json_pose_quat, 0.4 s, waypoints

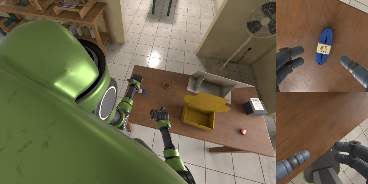R 386 107 881, 22 -25 -94, -1 -97 25, 40, tips 0 -29 129, 12 27 130, -12 28 130. L 483 444 891, 2 -2 -100, 70 71 0, 65, tips 0 42 141, 12 -40 142, -12 -41 142. Base. Camera 80 47 1810, 35 34 -88, 70 -72 0
{"right": {"position": [0.386, 0.107, 0.881], "rotation": [0.127, 0.986, 0.009, 0.111], "gripper": 0.040, "thumb": [0.000, -0.029, 0.129], "index": [0.012, 0.027, 0.130], "middle": [-0.012, 0.028, 0.130]}, "left": {"position": [0.483, 0.444, 0.891], "rotation": [0.011, 0.378, 0.926, -0.005], "gripper": 0.065, "thumb": [0.000, 0.042, 0.141], "index": [0.012, -0.040, 0.142], "middle": [-0.012, -0.041, 0.142]}, "base": [0.000, 0.000, 0.000]}

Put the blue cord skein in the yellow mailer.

{"right": {"index": [0.012, 0.028, 0.130], "middle": [-0.012, 0.029, 0.130]}, "left": {"position": [0.505, 0.465, 0.879], "rotation": [0.020, 0.447, 0.894, 0.030], "thumb": [0.000, 0.041, 0.141], "index": [0.012, -0.041, 0.142]}}
